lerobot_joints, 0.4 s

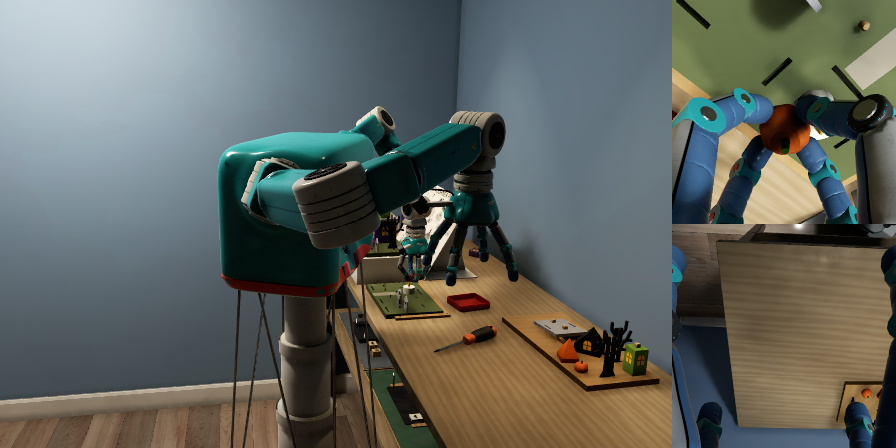R joints 72 75 -47 118 104 -103 -11, 380 -297 364, 0 1 -100, 30 96 1, 126, tips 0 -73 123, 72 0 123, 0 72 123, -72 0 123. L joints -10 106 -42 130 65 -41 69, 183 489 78, 0 1 -100, -90 -44 0, 24, tips 0 19 123, 18 0 123, 0 -19 123, -20 0 123. Torso joints 556. Base. Camera 426 -1256 658, -26 94 -23, 96 27 0
{"right_j1.pos": 72.0, "right_j2.pos": 74.6, "right_j3.pos": -47.2, "right_j4.pos": 118.4, "right_j5.pos": 103.7, "right_j6.pos": -103.2, "right_j7.pos": -11.0, "right_grip.pos": 100, "right_thumb_x.pos": 0.0, "right_thumb_y.pos": -72.6, "right_thumb_z.pos": 123.2, "right_index_x.pos": 72.4, "right_index_y.pos": 0.0, "right_index_z.pos": 123.3, "right_middle_x.pos": 0.0, "right_middle_y.pos": 72.4, "right_middle_z.pos": 123.3, "right_ring_x.pos": -72.4, "right_ring_y.pos": 0.0, "right_ring_z.pos": 123.3, "left_j1.pos": -9.9, "left_j2.pos": 106.1, "left_j3.pos": -41.9, "left_j4.pos": 129.5, "left_j5.pos": 65.2, "left_j6.pos": -40.9, "left_j7.pos": 69.4, "left_grip.pos": 19, "left_thumb_x.pos": 0.0, "left_thumb_y.pos": 18.9, "left_thumb_z.pos": 122.9, "left_index_x.pos": 18.1, "left_index_y.pos": 0.0, "left_index_z.pos": 123.1, "left_middle_x.pos": 0.0, "left_middle_y.pos": -18.6, "left_middle_z.pos": 123.5, "left_ring_x.pos": -19.6, "left_ring_y.pos": 0.0, "left_ring_z.pos": 123.1, "t1.pos": 556.2, "forward.pos": 0.0, "left.pos": 0.0, "turn_left.pos": 0.0}

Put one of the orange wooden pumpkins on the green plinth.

{"right_j1.pos": 72.0, "right_j2.pos": 74.6, "right_j3.pos": -47.2, "right_j4.pos": 118.3, "right_j5.pos": 103.7, "right_j6.pos": -103.2, "right_j7.pos": -11.0, "right_grip.pos": 100, "right_thumb_x.pos": 0.0, "right_thumb_y.pos": -72.5, "right_thumb_z.pos": 123.2, "right_index_x.pos": 72.3, "right_index_y.pos": 0.0, "right_index_z.pos": 123.3, "right_middle_x.pos": 0.0, "right_middle_y.pos": 72.3, "right_middle_z.pos": 123.3, "right_ring_x.pos": -72.3, "right_ring_y.pos": 0.0, "right_ring_z.pos": 123.3, "left_j1.pos": -21.1, "left_j2.pos": 112.2, "left_j3.pos": -51.3, "left_j4.pos": 130.2, "left_j5.pos": 42.4, "left_j6.pos": -23.6, "left_j7.pos": 83.7, "left_grip.pos": 7, "left_thumb_x.pos": 0.0, "left_thumb_y.pos": 15.9, "left_thumb_z.pos": 121.7, "left_index_x.pos": 13.5, "left_index_y.pos": 0.0, "left_index_z.pos": 121.2, "left_middle_x.pos": 0.0, "left_middle_y.pos": -13.2, "left_middle_z.pos": 121.2, "left_ring_x.pos": -15.1, "left_ring_y.pos": 0.0, "left_ring_z.pos": 120.9, "t1.pos": 556.1, "forward.pos": 0.0, "left.pos": 0.0, "turn_left.pos": 0.0}
